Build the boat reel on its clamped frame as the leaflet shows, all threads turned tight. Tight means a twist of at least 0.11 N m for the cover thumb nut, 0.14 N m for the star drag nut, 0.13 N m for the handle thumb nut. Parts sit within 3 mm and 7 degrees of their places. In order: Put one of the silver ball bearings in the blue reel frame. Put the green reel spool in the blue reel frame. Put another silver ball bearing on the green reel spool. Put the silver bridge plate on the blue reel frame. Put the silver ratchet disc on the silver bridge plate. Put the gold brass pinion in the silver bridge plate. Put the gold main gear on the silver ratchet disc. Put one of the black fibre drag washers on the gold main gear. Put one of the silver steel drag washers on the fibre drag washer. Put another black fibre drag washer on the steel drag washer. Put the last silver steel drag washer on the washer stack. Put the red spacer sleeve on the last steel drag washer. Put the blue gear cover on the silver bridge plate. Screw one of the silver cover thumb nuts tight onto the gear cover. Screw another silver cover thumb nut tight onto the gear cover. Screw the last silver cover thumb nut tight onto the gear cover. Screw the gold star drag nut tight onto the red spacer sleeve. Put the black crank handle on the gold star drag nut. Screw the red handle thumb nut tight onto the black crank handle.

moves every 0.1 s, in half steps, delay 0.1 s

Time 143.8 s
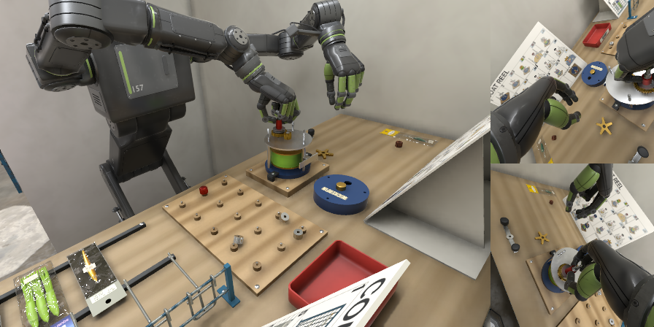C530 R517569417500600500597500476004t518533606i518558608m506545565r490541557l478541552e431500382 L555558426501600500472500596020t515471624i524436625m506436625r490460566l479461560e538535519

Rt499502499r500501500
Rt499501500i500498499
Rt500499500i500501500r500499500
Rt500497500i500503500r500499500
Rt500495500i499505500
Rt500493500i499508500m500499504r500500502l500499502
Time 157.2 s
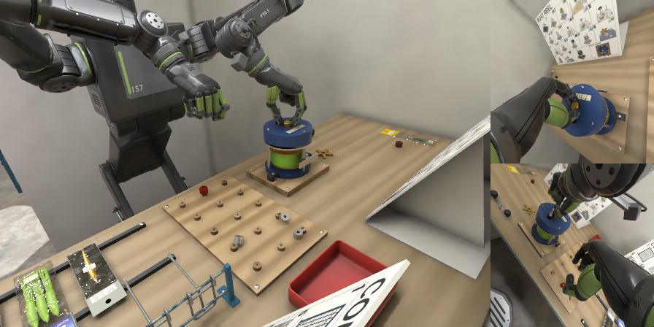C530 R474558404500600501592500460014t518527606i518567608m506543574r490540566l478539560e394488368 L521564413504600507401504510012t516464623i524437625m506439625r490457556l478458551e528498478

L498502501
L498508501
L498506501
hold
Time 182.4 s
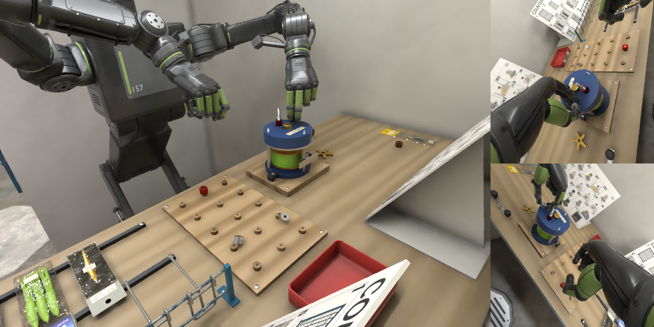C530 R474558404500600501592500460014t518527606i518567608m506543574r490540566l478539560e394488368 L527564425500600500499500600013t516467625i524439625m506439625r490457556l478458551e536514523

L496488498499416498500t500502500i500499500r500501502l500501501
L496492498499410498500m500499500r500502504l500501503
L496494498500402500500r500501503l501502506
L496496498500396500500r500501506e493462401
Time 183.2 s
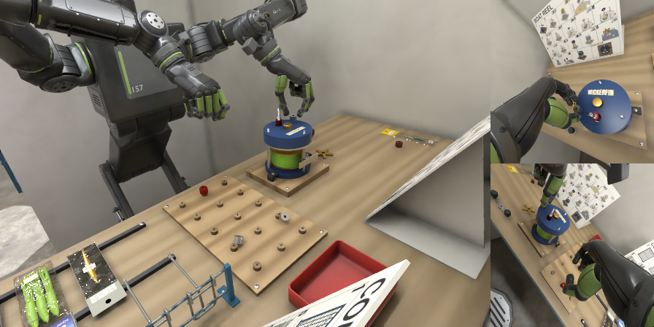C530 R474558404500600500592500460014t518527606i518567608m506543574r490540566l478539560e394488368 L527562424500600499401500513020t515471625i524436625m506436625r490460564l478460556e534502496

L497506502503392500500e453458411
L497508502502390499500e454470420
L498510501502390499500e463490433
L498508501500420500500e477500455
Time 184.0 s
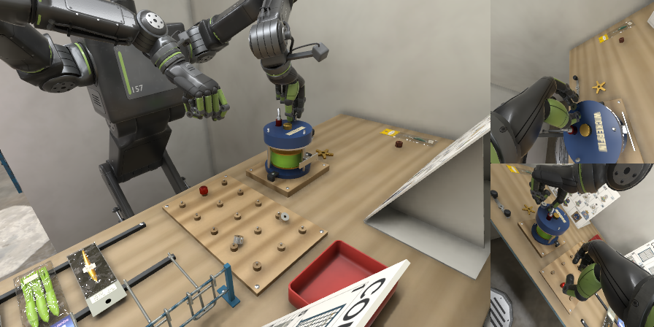C530 R474558404500600501592500460014t518527606i518567608m506543574r490540566l478539560e394488368 L527565424500600500452500412020t515471625i524436625m506436625r490460566l479461559e522493471

L498498501500506500500t500494500i500505500m500505500
L498498501500514500500m500505500
L498498501500524500500t500497500m500502500
L498498501500536500500t501495498i499502499m500502498
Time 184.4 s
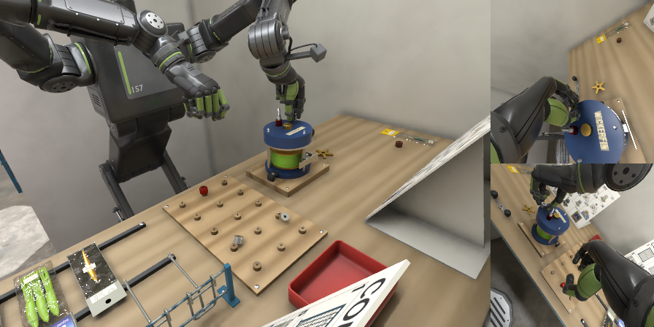C530 R474558404500600501592500460014t518527606i518567608m506543574r490540566l478539560e394488368 L527565424500600500448500415012t515467625i524440626m506440626r490460566l479461559e522493472

L498496501500564500500t501489496i498505498m499505497r500500497l500499498
L498496501500590500500t501484494i498508497m499507497l501500497e512482548
L498496501500600500500r500500497l501500497
L500496503500604500500m500507497r500500497l501499498
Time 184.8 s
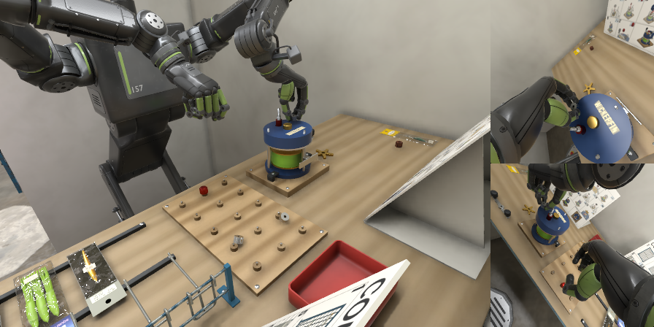C530 R474558404500600501592500460014t518527606i518567608m506543574r490540566l478539560e394488368 L527565424500600500415500447009t516465624i523440625m506441625r490460564l479461558e524491478

L500496503500604500500r500500497l501500498e526502587
L501496502500602500500t500486495r500500497l500500498
L500496500500604500500r500500497l500500498
L498496501500602500500
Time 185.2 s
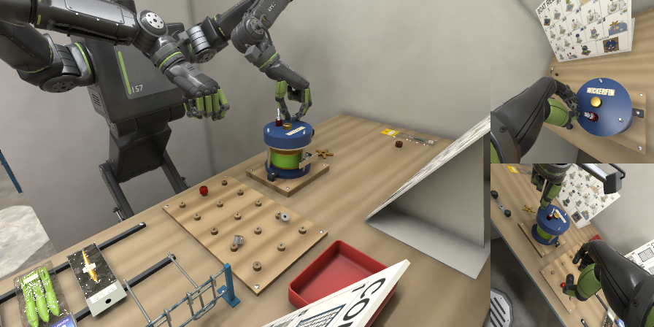C530 R474558404500600501592500460014t518527606i518567608m506543574r490540566l478539560e394488368 L527565425500600500403500523009t516465624i523441625m506441625r490460560l479461555e530491497

L501496502500600500500t499486495r500499497l500499498e522556598
L501496502501594502500
L501496502500588500500
L500498500500578500500m500506498r499499499l500499499
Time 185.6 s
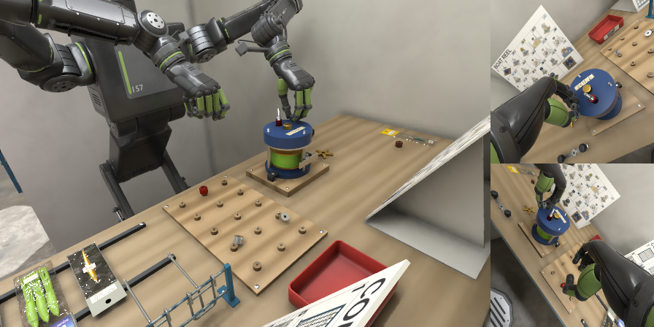C530 R474558404500600500592500460014t518527606i518567608m506543574r490540566l478539560e394488368 L527565425500600501445499583009t516465624i524441625m506441625r490459557l479460552e534502517

L500498500500574500500
L500498500501574502500e509540509
L500498500501574502500r500498499e513554498
L498498501501566502500e513552488
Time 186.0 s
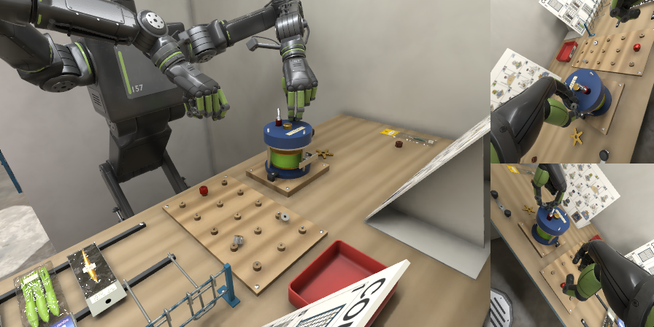C530 R474558404500600500592500460014t518527606i518567608m506543574r490540566l478539560e394488368 L527565425501600500499500600009t516465624i524441625m506442625r490458556l478459551e535509523

L497498500501538502500
L497498500
hold
Lt498486495
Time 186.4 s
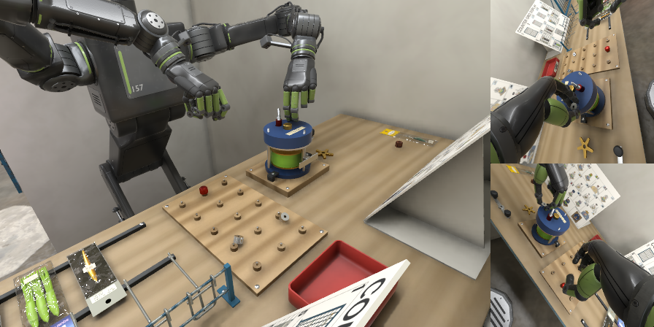C530 R474558404500600500592500460014t518527606i518567608m506543574r490540566l478539560e394488368 L527565425501600499530500595009t516465624i524441625m506442625r490457556l478459551e537516522

L497498500501496502500t498491497i499504498m500504498
L497498500501490502500t500498500i500501500m500501500
L497496500500476500500t500501500i500498500m500498500
L497492500500450500500t500503500i500496500m500496500
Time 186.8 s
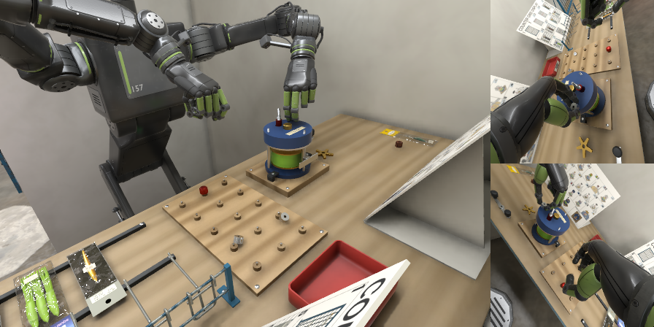C530 R474558404500600500592500460014t518527606i518567608m506543574r490540566l478539560e394488368 L527565424500600500527500596010t515466624i524441625m506441625r490457556l478459551e537516522

L496488501500430500500
L496486501500420500500
L494486499500416500500t500501500m500498500r500502502l500501502
L496488498499416498500t500502500r500501503l501503503
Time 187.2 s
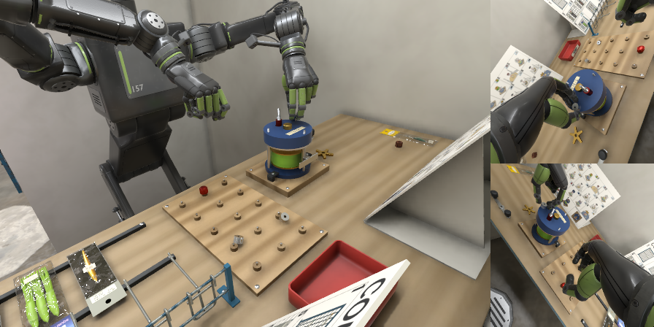C530 R474558404500600500592500460014t518527606i518567608m506543574r490540566l478539560e394488368 L527563425500600500480500598016t515468624i524437625m506437625r490457556l478459551e536512523

L496492498499408498500i500499500r500502506l501502505
L496496498500400500500r500501504
L496498498500394500500e493460401
L496498498500392500500r500500502l500500502
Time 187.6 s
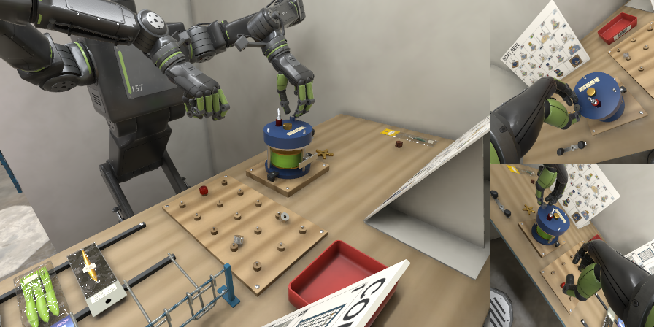C530 R474558404500600500592500460014t518527606i518567608m506543574r490540566l478539560e394488368 L527562425499600500423500563019t515470624i524436625m506436625r490459561l479461556e536507511

L497498500502392499500r500500502
L496500501502390499500r500500502l500500502e468466395
L494504502503390500500r500500502e451442402
L496506501503392500500r500500502l500500502e449450413
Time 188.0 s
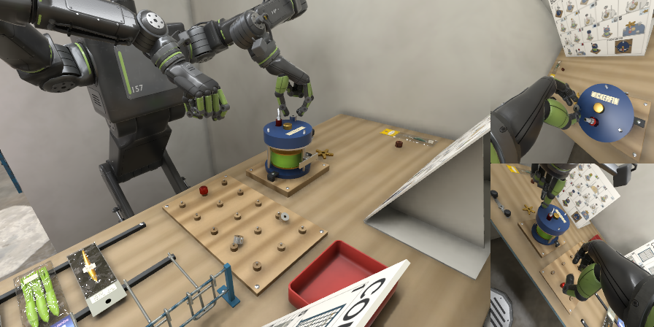C530 R474558404500600500592500460014t518527606i518567608m506543574r490540566l478539560e394488368 L527562424500600499401500487019t515470624i524436625m506436625r490459563l478461558e532500489

L498508501502390499500e456474423
L498512501502394499500r500501501e463490435
L498508501500428500500e475494459
L498500501500472500500
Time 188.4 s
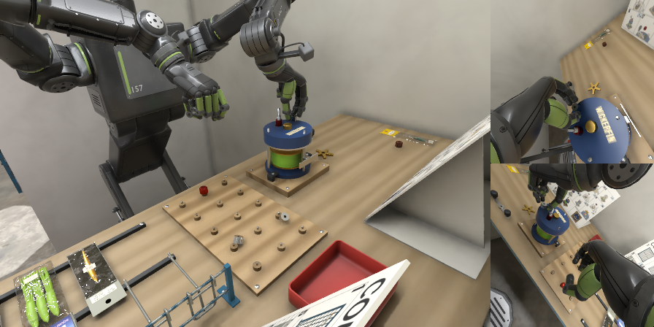C530 R474559404500600501592500460014t518527606i518567608m506543574r490540566l478539560e394488368 L527564424500600500441500419020t515470624i524436625m506436625r490459565l478461560e523493473

hold
hold
L498498501500506500500t500498500i500502500m501503500
L498500501500514500500t500496500i500503500m501504500
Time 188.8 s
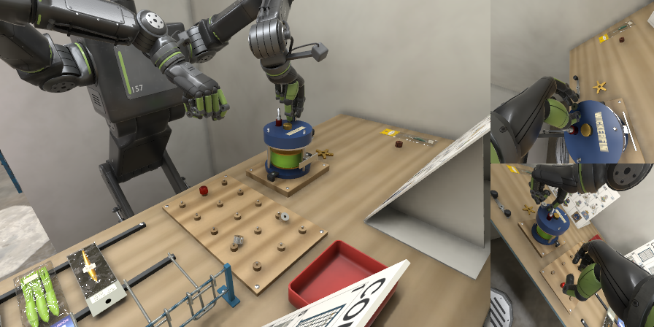C530 R474558404500600500592500460014t518527606i518567608m506543574r490540566l478539560e394488368 L527565424500600500452500412020t515470624i524436625m506436625r490460566l478461560e521492471

L498498501500524500500i500503500m500505500
L498498501500536500500t500497500i500504500m500504500
L498498501498564501500t500497500m499500500
L498498501498590501500t500501500i500500501m500501500e514482549
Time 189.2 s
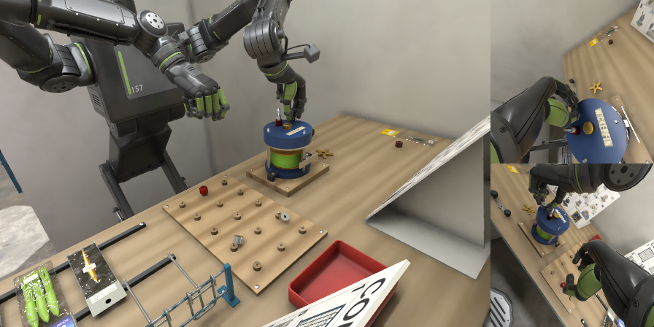C530 R474558404500600501592500460014t518527606i518567608m506543574r490540566l478539560e394488368 L527565424500600501437501422013t515467624i524439625m506440626r490460566l478461560e522491473

L498496501500602500500t500495498i499502499m500503498r500500499l501500499
L498496501500604500500t500489496i499505498m500507497r500500497l501500497
L498496501500602500500t501485495i499507497m500508496e527504584
L498496501500604500500r500500497l501500497
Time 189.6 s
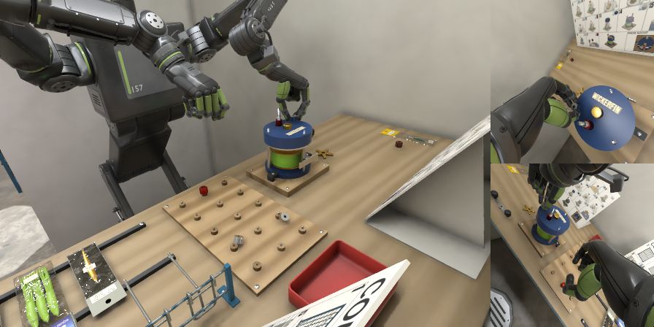C530 R474558404500600501592500460014t518527606i518567608m506543574r490540566l478539560e394488368 L527565425499600500401500483010t516466624i524440625m506441625r490460565l479461559e526489486

L497496500500604500500r500500497l501499497e535542603
L498496501500602500500
L498496501500600500500r500500497l500500498
L498498501500596500500l500500498
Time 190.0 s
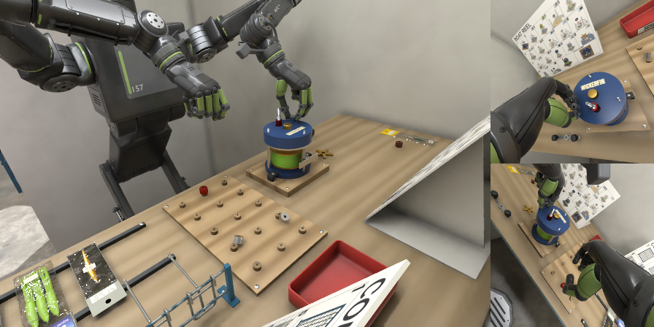C530 R474558404500600501592500460014t518527606i518567608m506543574r490540566l478539560e394488368 L527565425499600501419499558009t516465624i524441625m506442625r490460561l479460555e533496508

L498498501500588500500m499507497r500499497l500500498
L497498502500578500500
L496498501500576500500l500499498
L497498500500576500500e508538511
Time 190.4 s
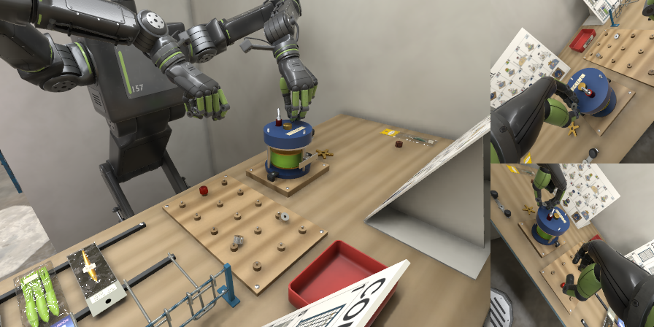C530 R474558404500600501592500460014t518527606i518567608m506543574r490540566l478539560e394488368 L527565425500600500471499596009t516465623i524440625m506442625r491459558l479460553e534505522

L497498500500576500500r499499499l500499499e513554498
L496498501500566500500e513552488
L496498501500538500500
L496498501500512500500t499487496i499505499r500498499l500499499
